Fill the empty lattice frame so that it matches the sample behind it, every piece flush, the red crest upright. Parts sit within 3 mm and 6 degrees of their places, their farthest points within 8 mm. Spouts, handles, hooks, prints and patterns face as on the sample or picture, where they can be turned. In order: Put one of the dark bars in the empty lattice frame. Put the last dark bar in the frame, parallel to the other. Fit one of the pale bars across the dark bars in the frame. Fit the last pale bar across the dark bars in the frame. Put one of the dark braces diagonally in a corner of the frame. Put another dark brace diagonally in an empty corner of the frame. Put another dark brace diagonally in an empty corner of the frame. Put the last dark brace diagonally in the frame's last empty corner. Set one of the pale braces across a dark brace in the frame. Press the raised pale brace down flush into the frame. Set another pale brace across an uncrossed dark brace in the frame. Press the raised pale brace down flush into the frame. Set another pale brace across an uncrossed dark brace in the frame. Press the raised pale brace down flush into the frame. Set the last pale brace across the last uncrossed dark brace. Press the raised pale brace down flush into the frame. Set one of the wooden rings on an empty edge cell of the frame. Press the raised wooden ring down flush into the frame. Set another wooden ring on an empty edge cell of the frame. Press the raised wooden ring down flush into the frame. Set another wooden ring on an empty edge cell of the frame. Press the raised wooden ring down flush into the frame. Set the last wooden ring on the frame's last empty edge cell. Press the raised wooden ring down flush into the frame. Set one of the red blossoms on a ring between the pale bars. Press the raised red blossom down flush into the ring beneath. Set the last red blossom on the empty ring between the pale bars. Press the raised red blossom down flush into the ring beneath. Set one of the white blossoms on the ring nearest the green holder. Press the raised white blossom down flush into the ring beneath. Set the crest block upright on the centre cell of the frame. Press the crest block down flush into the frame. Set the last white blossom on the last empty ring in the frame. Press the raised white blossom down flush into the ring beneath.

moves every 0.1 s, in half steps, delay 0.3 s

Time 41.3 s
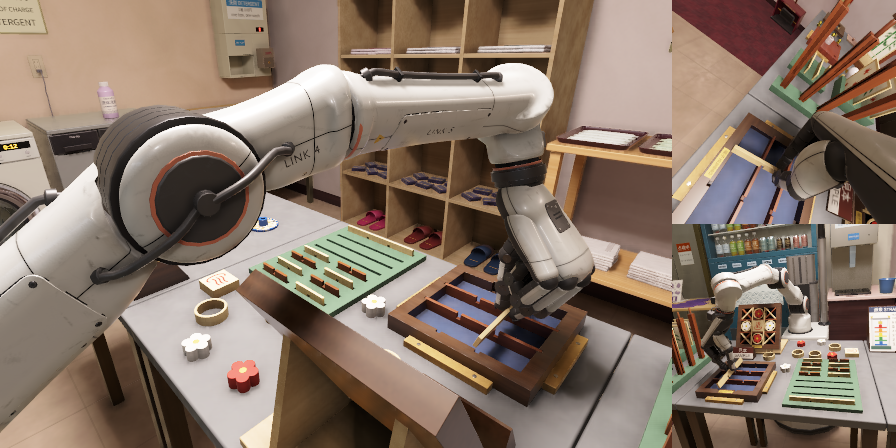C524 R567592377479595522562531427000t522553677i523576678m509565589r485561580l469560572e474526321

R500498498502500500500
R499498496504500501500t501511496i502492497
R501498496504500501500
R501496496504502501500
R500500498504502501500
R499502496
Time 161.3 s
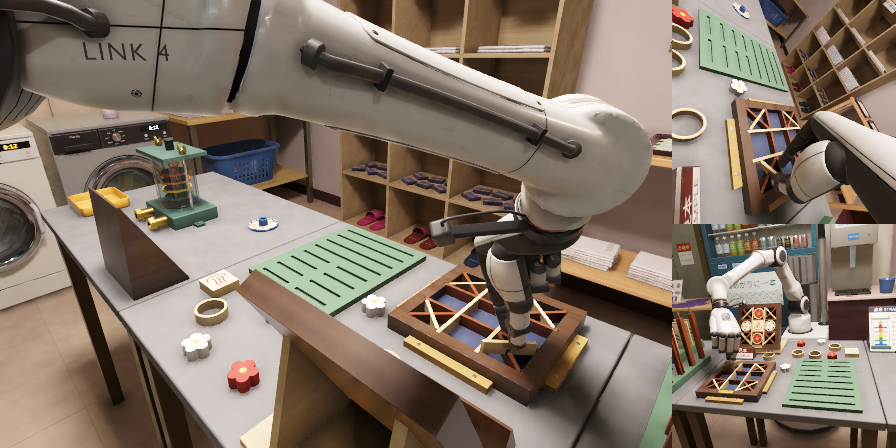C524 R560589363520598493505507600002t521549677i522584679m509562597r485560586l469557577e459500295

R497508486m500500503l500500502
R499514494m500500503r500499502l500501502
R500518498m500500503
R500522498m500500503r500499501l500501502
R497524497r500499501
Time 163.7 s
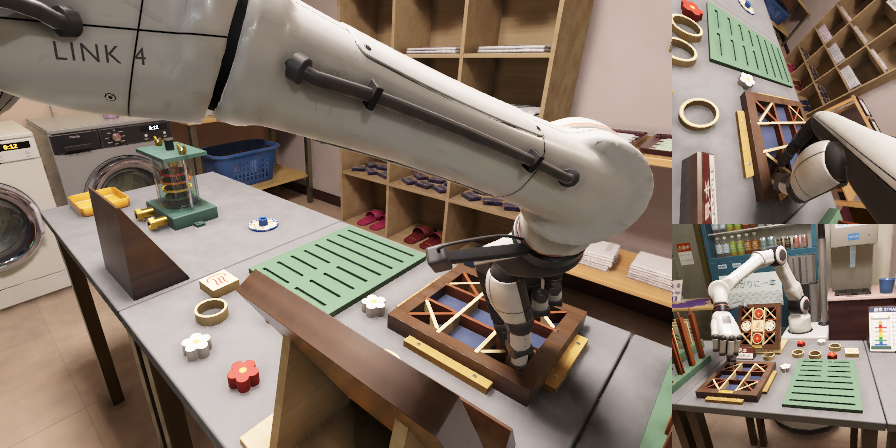C524 R560594358520598492505507600005t522549677i522589680m509562606r486557594l470555585e458500294

R500472498i500497499
Ri500498500
hold
hold
R498498500
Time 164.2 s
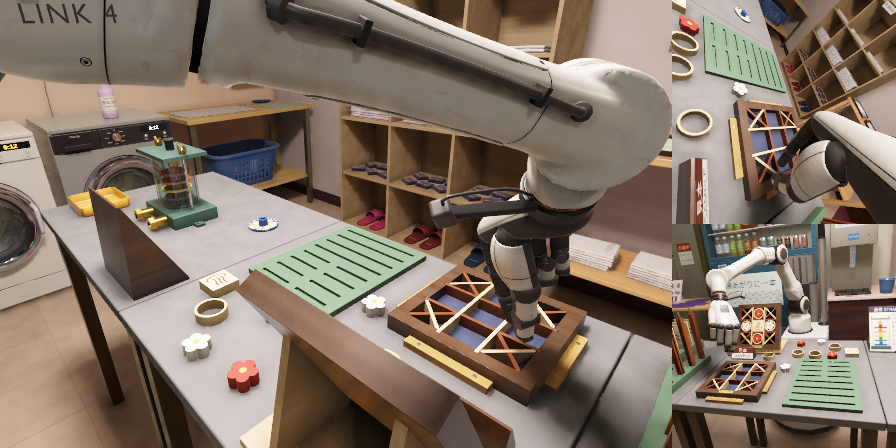C524 R560583358520598491505508600003t522549677i523584678m509562606r486557594l470555585e456498293

Ri500501500
Rt499494501i500510502m499500505
Rt499474504i500528504m498503527
Rt500454502i503541503m497532558
Rt501450498i507543499m499576562
Rt501461494i506531496m501572539
Ri508523495m503551511
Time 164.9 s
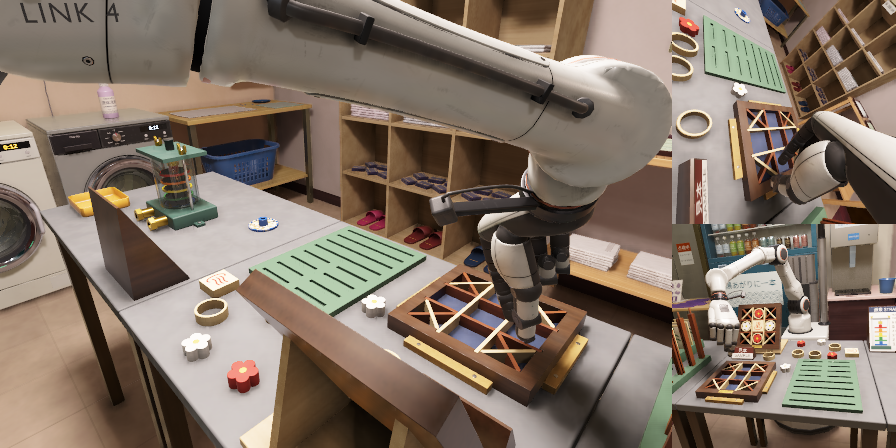C524 R560583358520598491505508600029t520533680i523603682m507562625r486557594l470555585e456498293

Rm502521501
Rm501510500
hold
Rt500499500
hold
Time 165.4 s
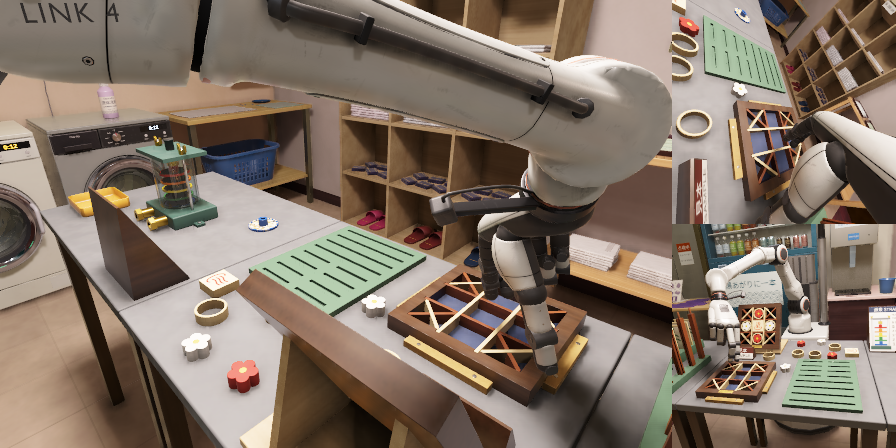C524 R560583358520598491505508600136t522485675i533648677m509647678r486557594l470555585e456498293

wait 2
R490498502500496500500t500508502i500498501m500499500
R481496505500492502500t500513502i500493501m500493500
R462498513501484504500t500517501i500488501m500488500
R443500520501474504500t500512500i500488500m500488500
R428504526501466506500t500510500i500489500m500488500
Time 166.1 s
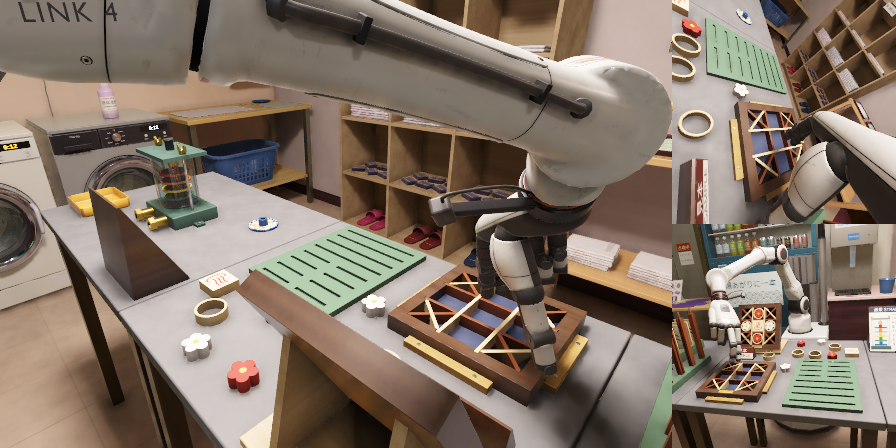C524 R558583359520598492503508600136t522488676i534647678m509648678r486557594l470555585e456498293

R419504530501464506500t500511500i500489500m500488500
R417504531502462508500t500515500i500489500m500488500
R417504531500462508500t500512500i500489500m500488500
R417504531500462508500t500510500i500489500m500488500
R415506533500462510500t500509500i500489500m500488500
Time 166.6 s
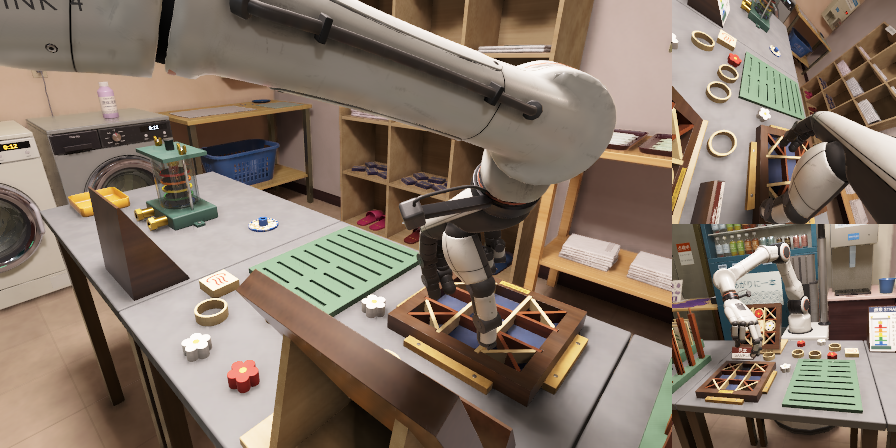C524 R541584366518598498475507597096t522510677i534627678m509628678r486557594l470555585e452496293

R417504533499462511500t500508500i500488500m500488500
R417506533498460509500t500500499i500499500m500499500l500500499
R415504533498460509500t500505499i500497499m500497499r500501497l501501497
R417504531496462509500t500501500i500497500m500497500r500500501l501500500
R417504533496462509500i500496500m500497500r500500501
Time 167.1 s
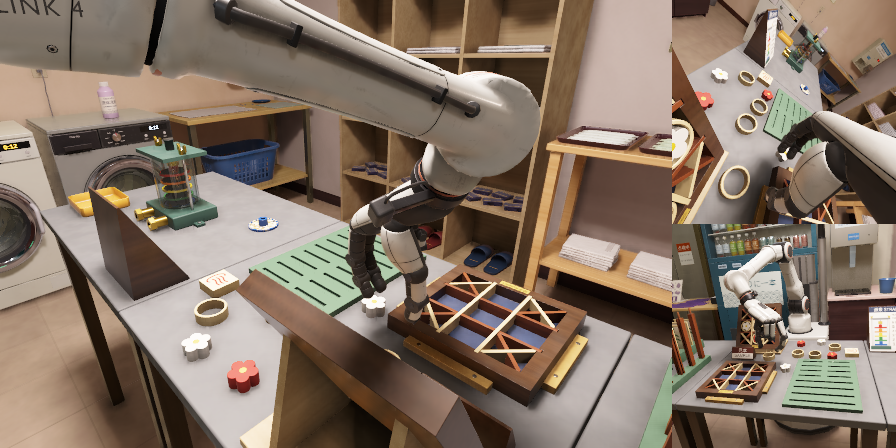C524 R516586376511599503439504579062t522525677i534609678m509609678r486557594l470555585e449496297

R417506533496462509500i500499500
R417506533496462507500t500502500i500499500m500499500
R415506533496462507500t499500500m500499500
R423506531496464507500
R431508527496468507500t500499500
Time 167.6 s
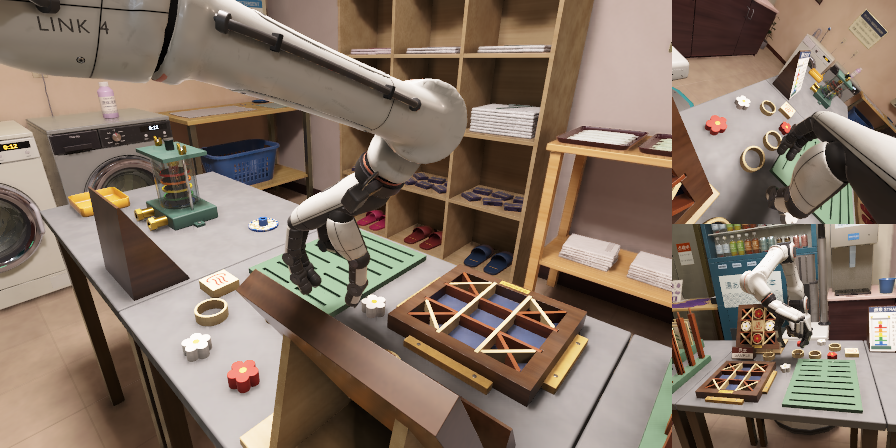C524 R494588385504600502415502552059t522527677i534607678m509607678r486557594l470555585e447497304

R446516522497476505500
R462524513497484503500
R481528505499492502500
R494526499
R500514498
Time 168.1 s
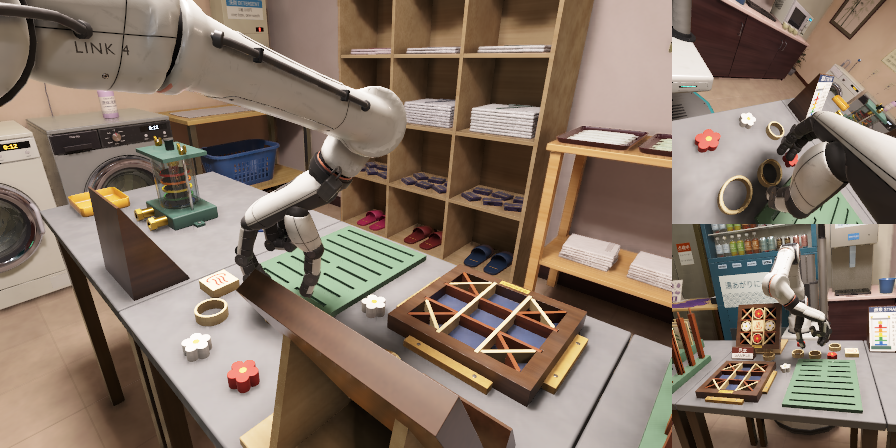C524 R478591391501600500404501529058t521527676i534606678m509606678r486557594l470555585e446499311

hold
hold
hold
hold
hold
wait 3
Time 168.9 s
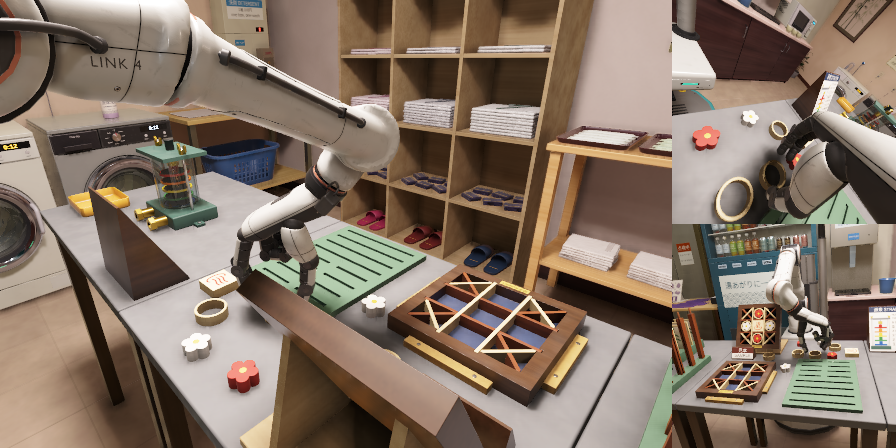C524 R477595392500600499404500527058t521527676i534606678m509606678r486557594l470555585e447501313

hold
R501498498
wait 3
R500506498
R501514498500498500500
R501518498
R500516498t500502500i500497500m500497500
R500514498t500505500i500495500m500495500
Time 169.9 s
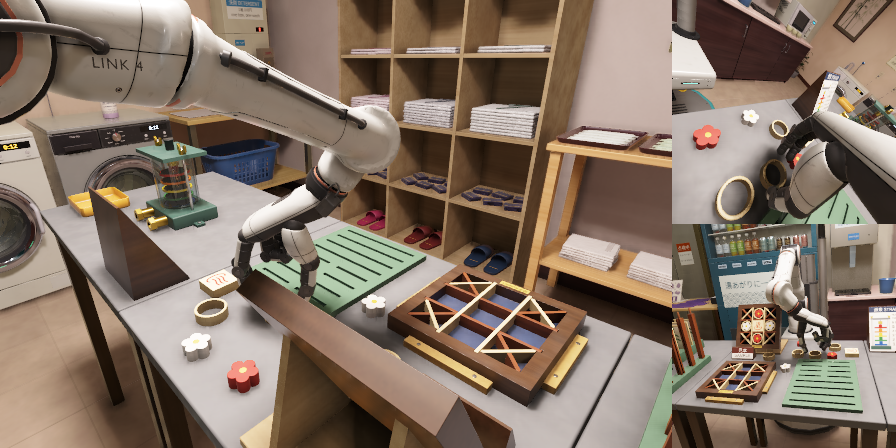C524 R477597391500600499404500527058t521527676i534606678m509606678r486557594l470555585e447501314

R500512498i500495500m500495500
R500508498t500504500i500495500m500495500
Rt500499500i500499500m500499500
Rt500503499i500499499m500499499r500500499l500500499
Rt501508499i500498499m500498499r500500496l500500497
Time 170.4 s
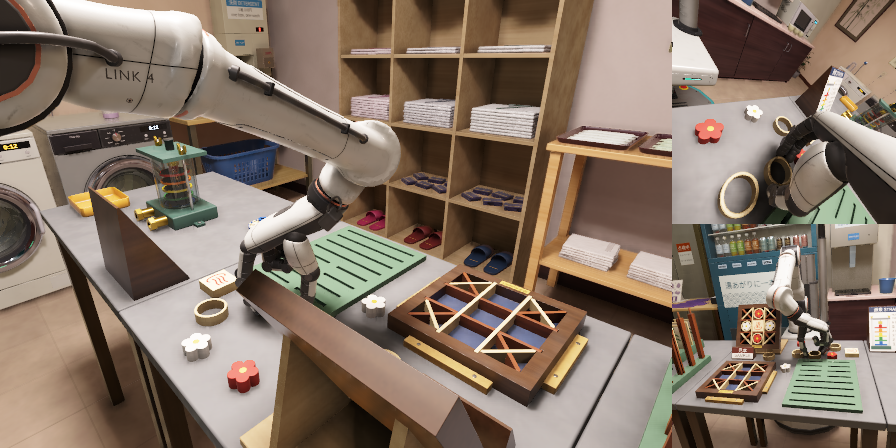C524 R477601391500600499404500527050t521530677i534601678m509602678r486557594l470555585e448502314

Rt501511498i499496499m500496499l501500496
Rr500500496l501501496
Ri499495500m500495499r500500496l501501496
Rr500500496l501501496
R500496498t500508499r500501496l500501497
R500486498i500495499r500501496l500501497
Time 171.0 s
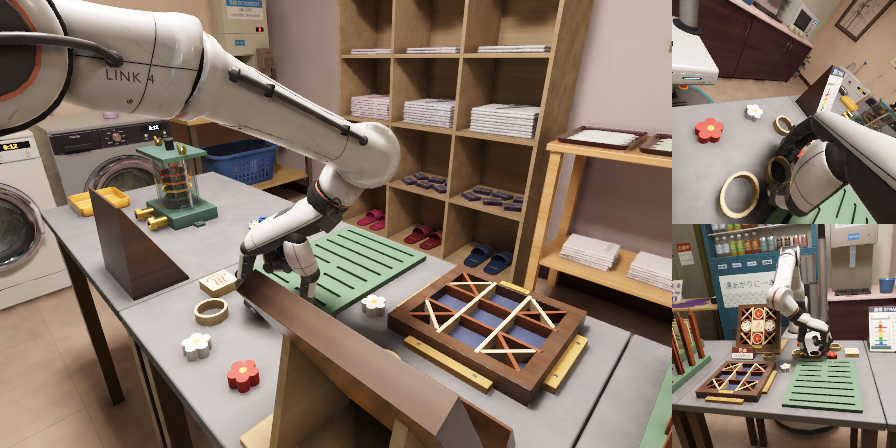C524 R477601391500600499404500527048t522532676i533601678m509601678r486557589l470556580e448502314

R500474498
R501450498t500509499r499501496l500501497
R510432498500504500500
R539440501500518498500
R571464503498530499500r500502498l500501499
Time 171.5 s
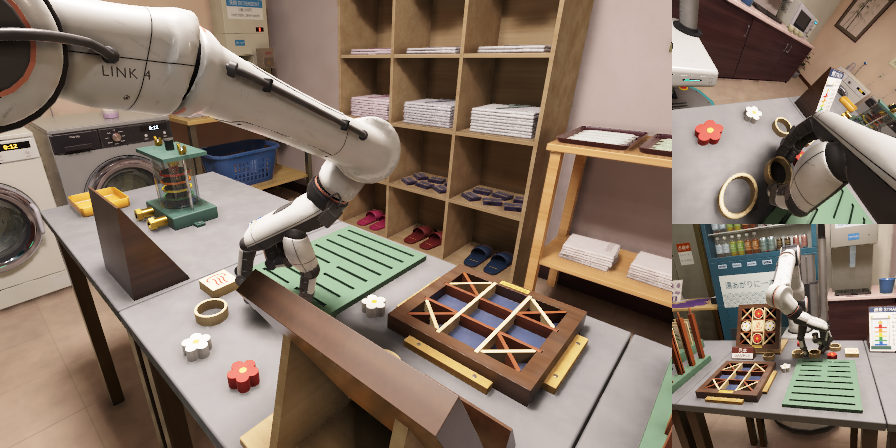C524 R477597391500600499404500527048t522531676i534600678m509600678r487558583l470558575e447501313

R589484503498536499500
R591496502500538498500
R591498502499538496500
R591500502499538496500
R589500503499538496500
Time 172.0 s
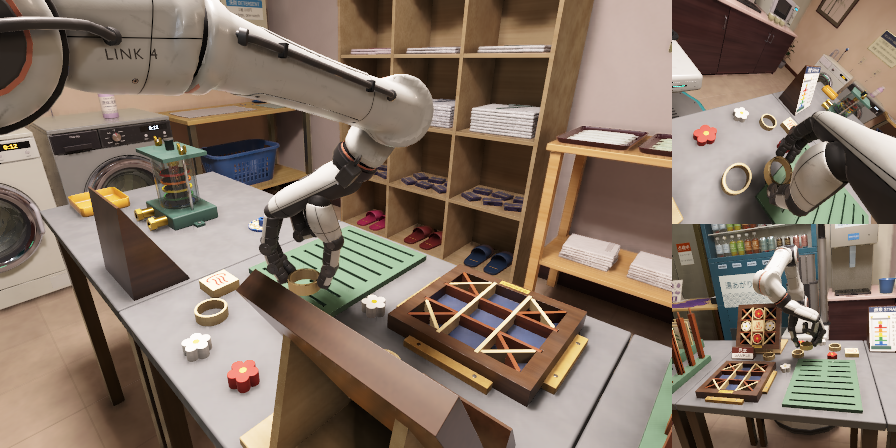C524 R492586392500600498412501547048t522531677i534600678m509600678r486560580l469559573e453503312

R593500502499538494500
R591500502499538496500
R589500503499538496500
R593500502497538497500
R592500504497536497500
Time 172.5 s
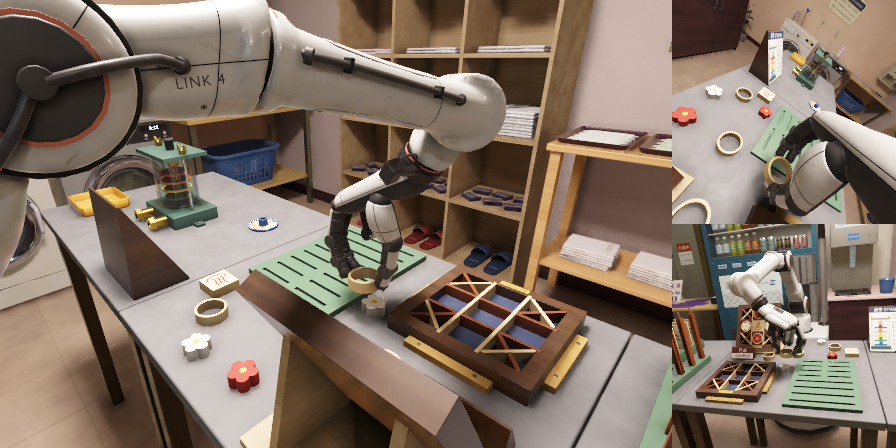C524 R517586393501600495434504575048t522531677i534600678m509600678r486560580l469559573e463509312

R587502503499536494500
R581502503499534494500
R562508501499526496500
R544518502500518498500
R523524501501510498500
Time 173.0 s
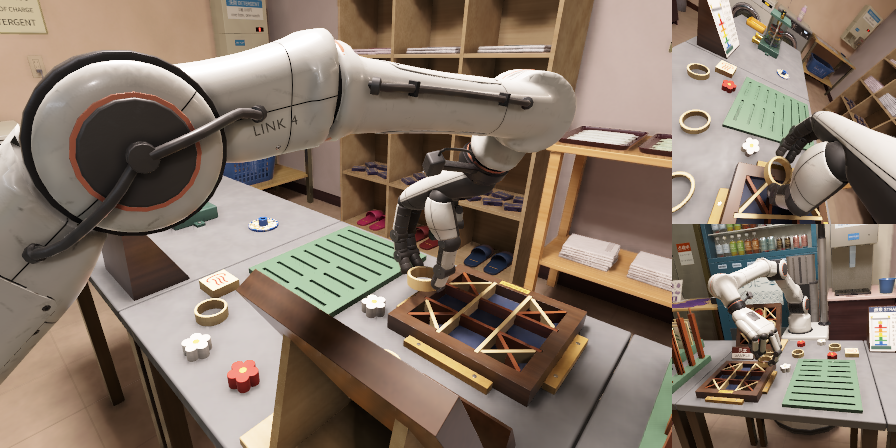C524 R541587394499600492464508593048t522531677i534600678m509600678r486560580l469559573e473519314

R508524500
R500514498
hold
hold
hold
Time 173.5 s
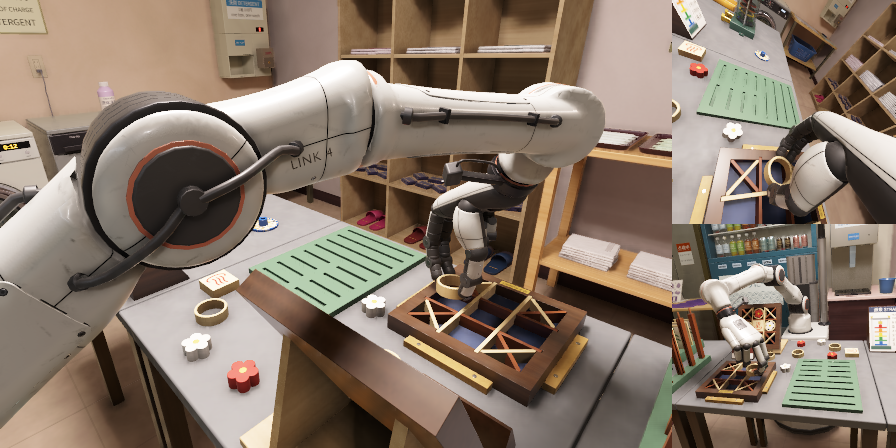C524 R549592395499600491475508596048t522531677i534600678m509600678r486560580l469559573e476522314

hold
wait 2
R500504500
R500508500499500502500
R500508500
R500504500
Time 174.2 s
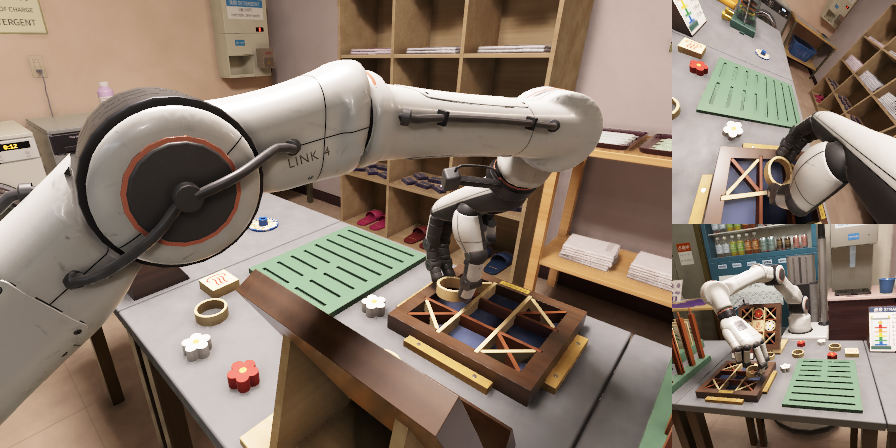C524 R549592395499600492475508596048t522531677i534600678m509600678r486560580l469559573e476522314

R498502500502500500500
R499502502504500499500
R500500500508500500500
R499500494510502500500
R498502492510502500500
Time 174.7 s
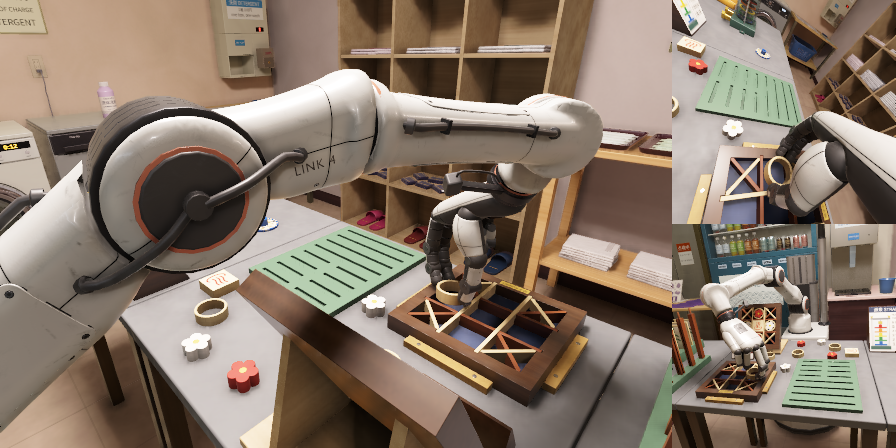C524 R549594395499600492474507596048t522531677i534600678m509600678r486560580l469559573e477523315

R499502494508500500500
hold
hold
R500498498502500500500
hold
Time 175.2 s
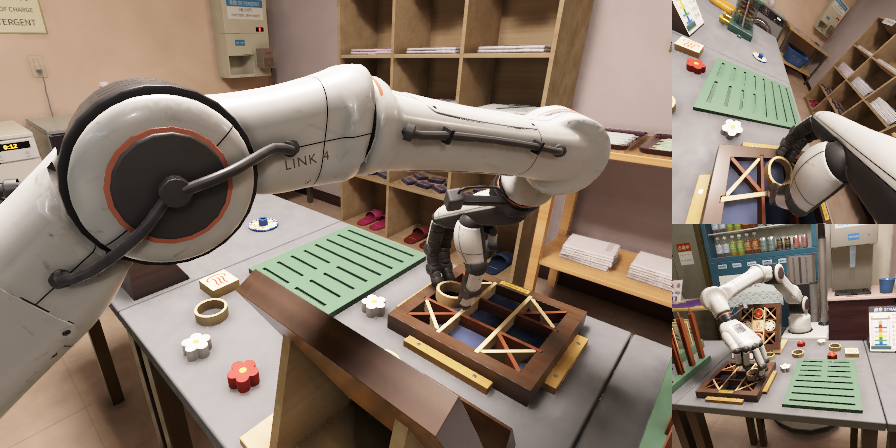C524 R549595395498600499475500597048t522531677i534600678m509600678r486560580l469559573e476520312

hold
hold
Rt500505499i500498499m500498499
R498496499t499500500i500499500m500499500
Rt500499500i500501500m500501500
R498494499t500498500i500502500m500502500
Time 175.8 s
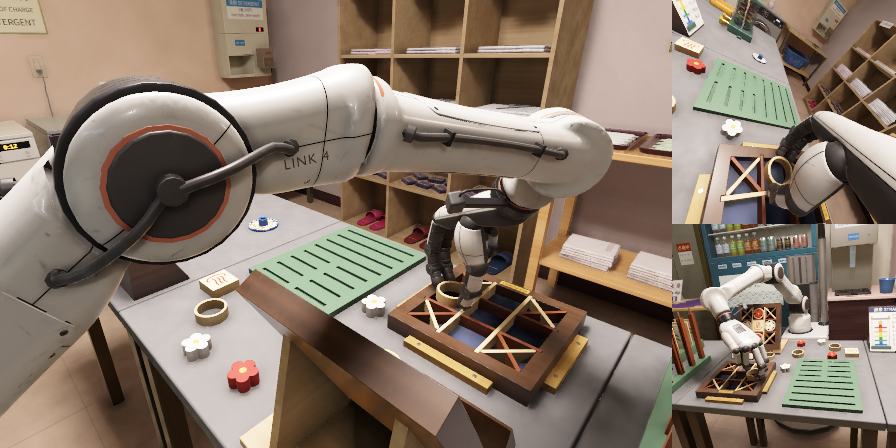C524 R549595395498600500475499597048t522531677i534600678m509600678r486560580l469559573e476520312

R500488500t500498500i500503500m500503500
R500480500t500498500i500503500m500503500
R498478499t500498500i500504500m500503500r500499502l500499502
R498480499t500504500i500497500m500497500r500497514l501496512
R498486499t500510500i499490500m500490500
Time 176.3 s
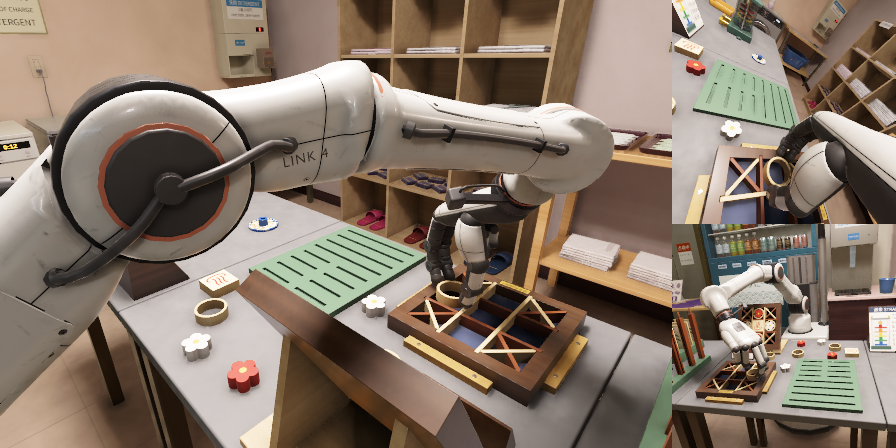C524 R550593395499600500475499597053t521528677i534603678m509603678r486560580l469559573e475520311

R500492500t500513500i499488500m500488500
R500494500t500512500i500488500m500488500
Rt500509500i500495500m500495500
R498496499502500500500t500504500i500495500m500495500
Rt500499500i500499500m500499500
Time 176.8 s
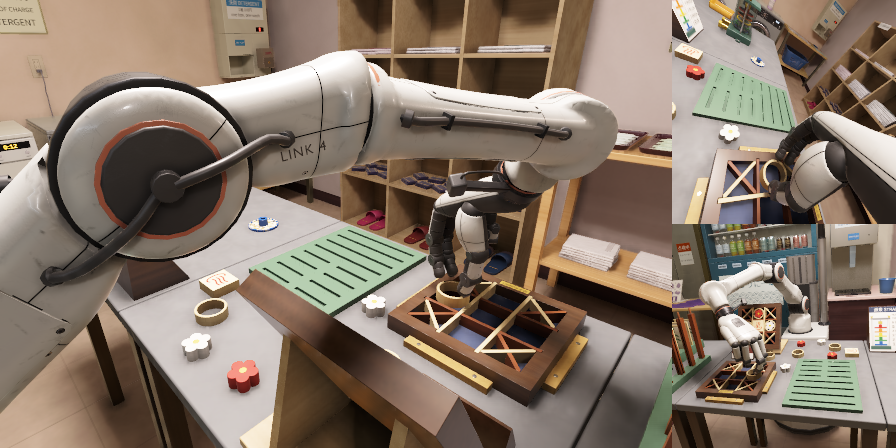C524 R550590395499600500475499597034t521538677i533594678m509594678r486557593l470555584e475519311

R500498498t500504498i500495499m500496499r500500499l500500499
R500502500t500501500i500499500m500499500r500500501l501500500
R498502500502500500500t500505499i500498499m500498499r500500499l501500499
R498502500t501507498i499497499m500497498r500501496l501501497
R500506498t500499500i500501500m500501500r500500501l500500501
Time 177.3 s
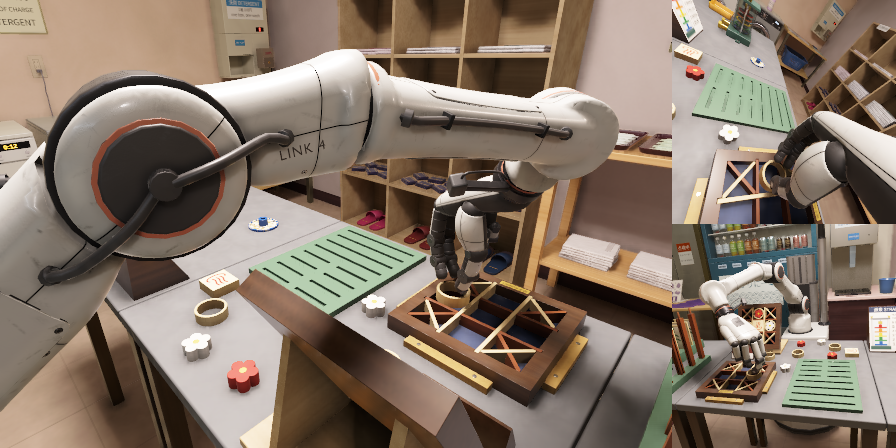C524 R550590395499600501475499597019t522546676i534586678m509587678r486557593l470555584e475519311

R500512498r500500502
R498516499t499495502l500500502
R498516499
R500518498t500500501m500499500
R500520498t501504499i500498499m500497499r500500497l500500497
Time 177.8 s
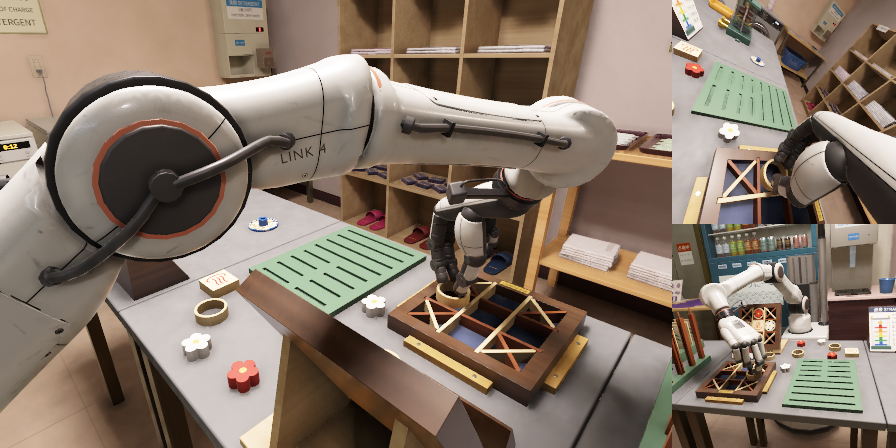C524 R550592395499600502475498597018t521547676i533587678m509588677r486557594l470555585e475519311

R500520498i500498500r500500496l501500496
R498514499t500501500m500499500r500500496
R499510496t500494501i500503501m500503501r500500503l500500503
Rr500500503l500500503
Rm500503502
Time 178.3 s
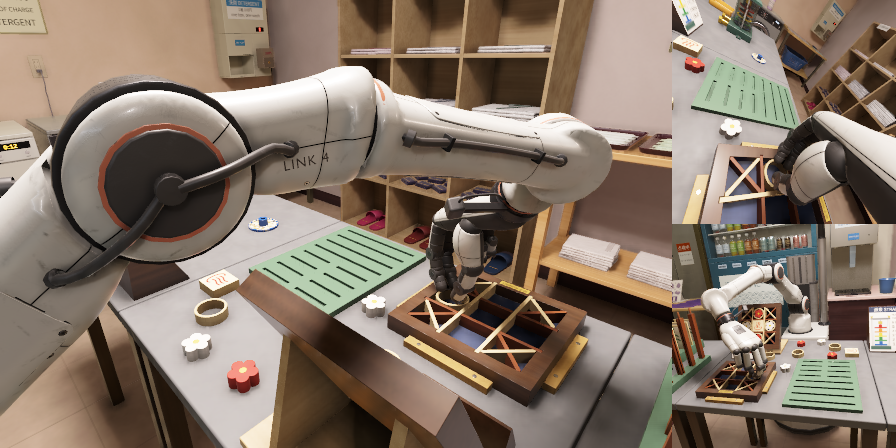C524 R550596396499600502475498597012t522551675i533585677m509585676r486557591l470556581e476520311

Rt500495501i501505502m500503502r500500501l500500501
Rt500495502
Rt500494502i501506502m501504502
hold
Rt500493502i501507502
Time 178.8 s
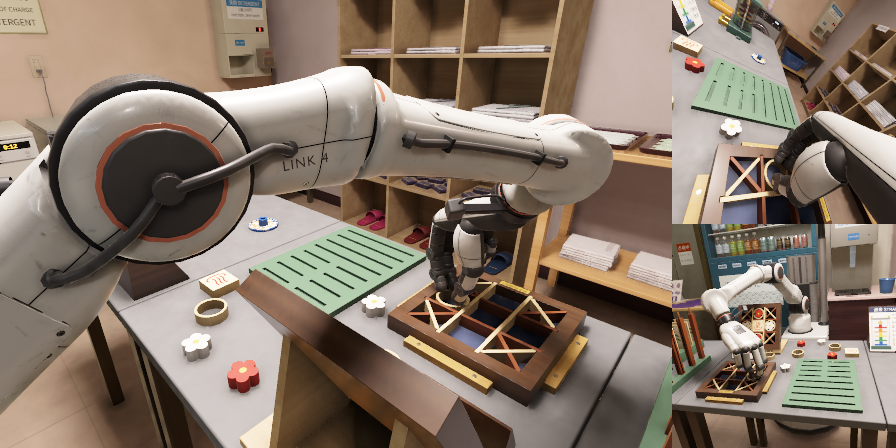C524 R550596395499600503475497597016t521548676i533585677m509586677r486557594l470556584e476520311

hold
R498504499t500492501i501508502m500504502
R498498499t500491501
R498488499i501507502m500504502
R495478495t500490501i501506501m500505501
R477468491500502498500t500487500i500506499m500508499
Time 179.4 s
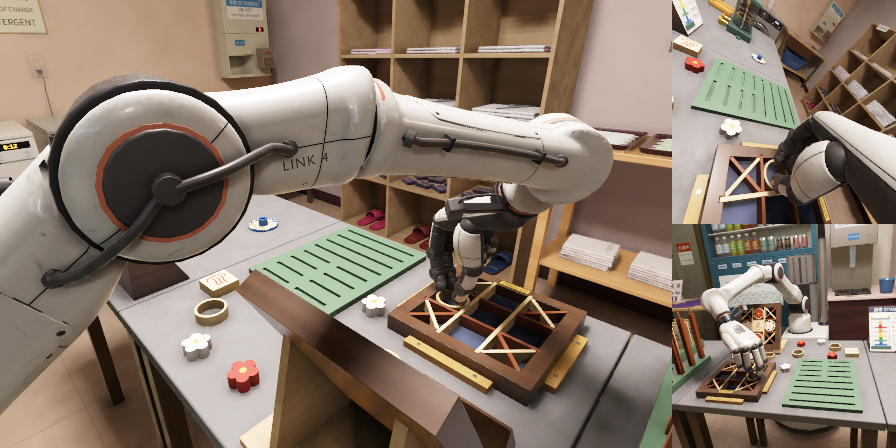C524 R550596395499600502475497597019t521547676i534588678m509588678r486557594l470555585e476520311

R455466486500508498500t500490500i499508499m500511499
R431474478500512500500t500490500i499511499m500513499
R413488472500514500500t500494500
R404498468498514500500
R397498468498516500500i500501500m500501500
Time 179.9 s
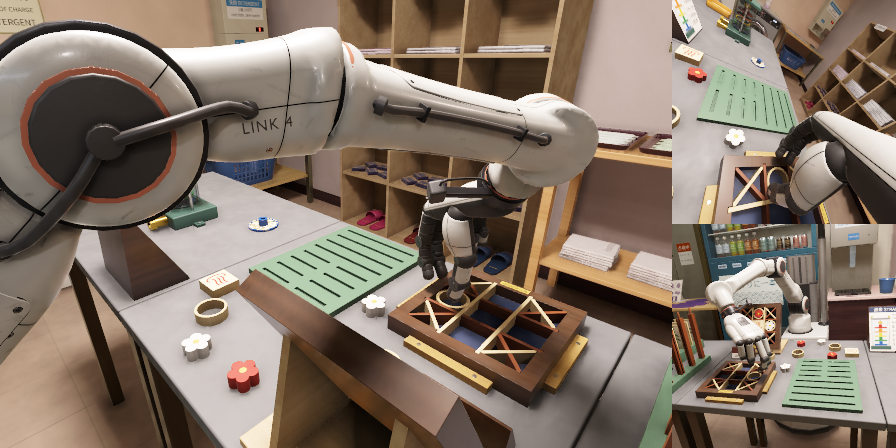C524 R543590393500600502479498598047t521531677i534600679m509600678r486557594l470555585e470513309

R395498468498516500500
R395498466498516500500
R397500468499516502500
R397500468499516502500
R404500470499514502500
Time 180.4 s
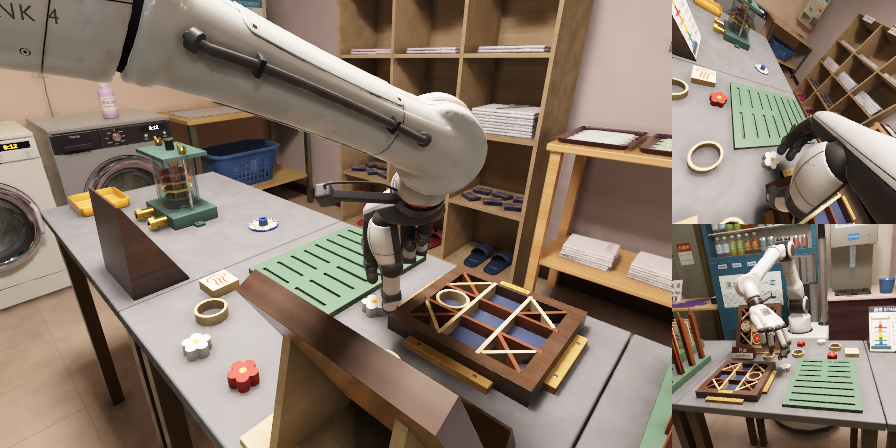C524 R514589384501600502495498600058t521527677i534606678m509607678r486557594l470555585e440492294

R417502473498512500500
R439512478499510502500
R459522485499506502500
R480526493
R493524498
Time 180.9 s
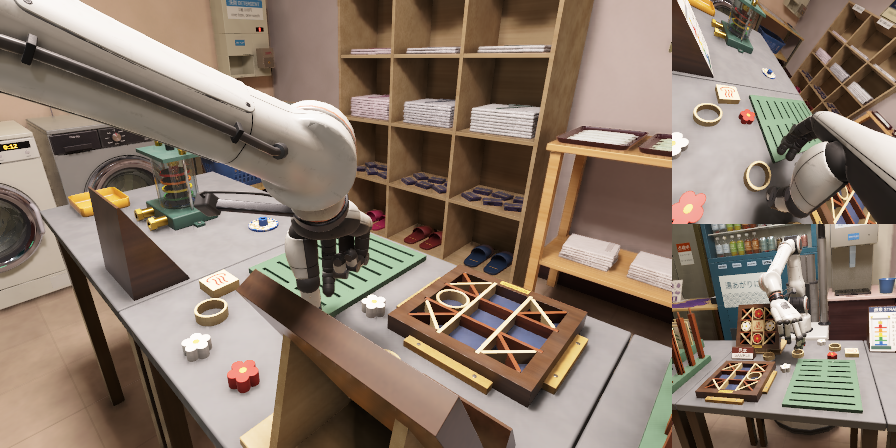C524 R492590377501600502508498600059t521526677i534606678m509607678r486557594l470556585e422487283

R500514500
hold
R500500498
hold
hold
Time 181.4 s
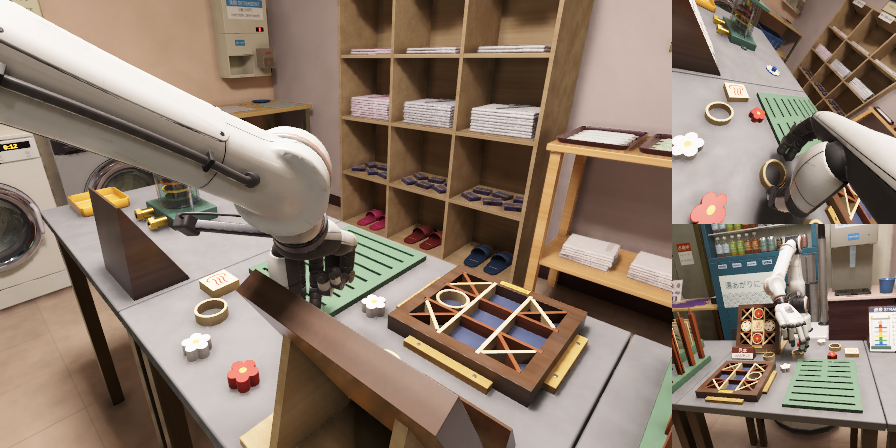C524 R488595376500600501510499600059t521526677i534606678m509607678r486557594l470556585e420487281

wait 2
R500506500
R500512500
R500518500
R500518498t500504500i500497500m500497500
R500516498t500506500i500494500m500494500
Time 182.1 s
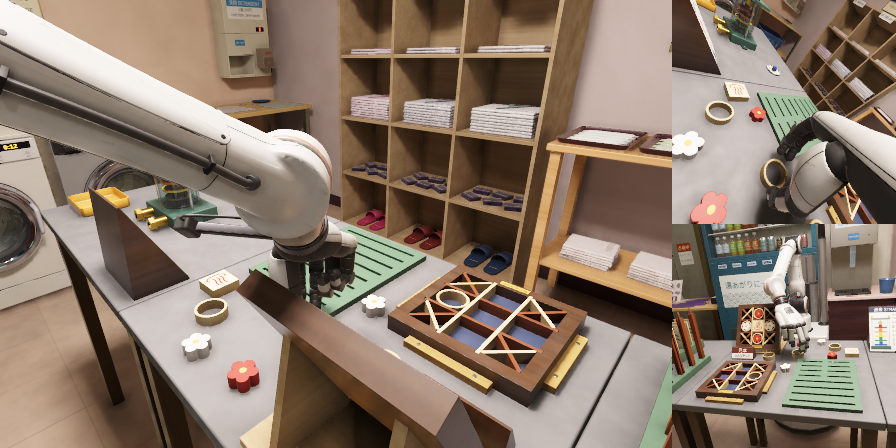C524 R488597376500600501509499600058t521526677i534606678m509607678r486557594l470556585e421487282

R500512498t500506500i500494500
R500508498t500505500i500494500m500494500
Rt500502499i500499499m500499499
Rt500506499i500498499m500498499r500500498l500500498
Rt501510498i499497499m500497498r500500496l501500496
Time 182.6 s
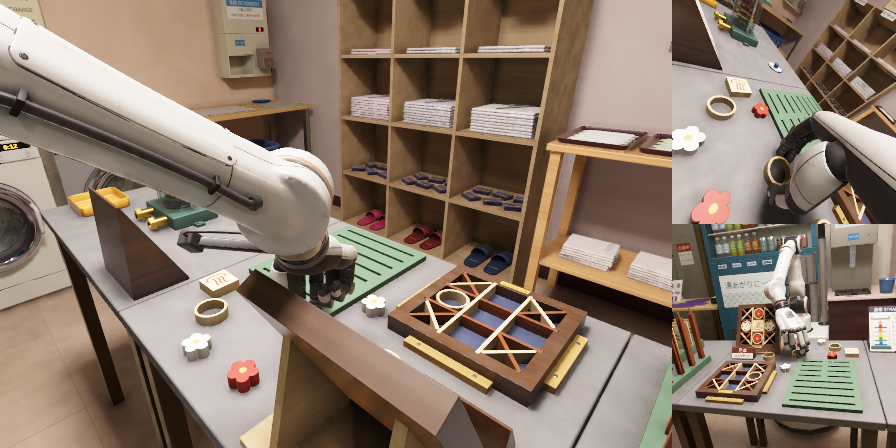C524 R488601376500600501509499600049t521531677i534601678m509602678r486557594l470556585e422487283

Rt501511498i499495499m500495499r500500496l501501496
Rr500500496l501501496
Rr500500496l501501496
Rr499500496
R500496500r499501496l500501497
R500488500r500501496l500501497
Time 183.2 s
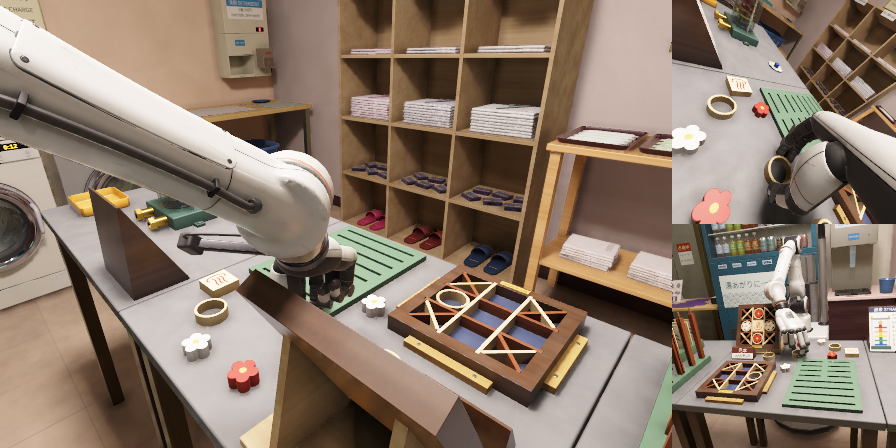C524 R488601376500600501510499600047t521532676i534601678m509601678r486557589l470556580e422487283

R500474500
R502450500r500501496l500501497
R508434500500502500500
R543440508498510500500
R579460518499518502500r499502499l500501499
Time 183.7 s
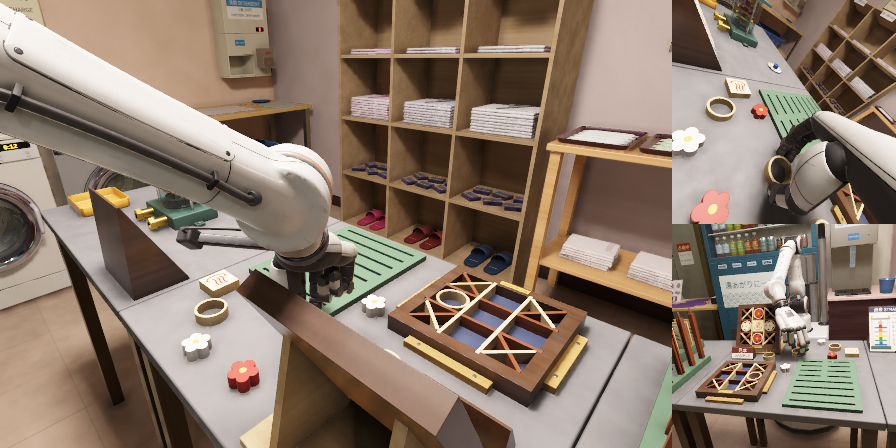C524 R488597376500600501510499600047t521532676i534601678m509601678r486558583l470558575e420487281

R603482524499524504500
R609494523499526502500
R605500524499526502500r500502499
R605500524498526500500
R607500523500526500500
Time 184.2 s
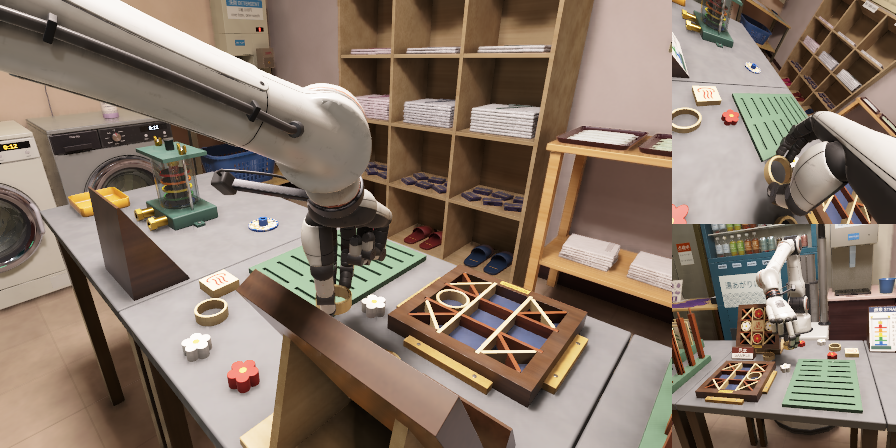C524 R503586380498600500521500598047t521532676i534601678m509601678r486560580l469560572e426488286

R607500523500526500500
R607500523500526500500
R607500525500526500500
R607500523500526498500
R605500524501526498500
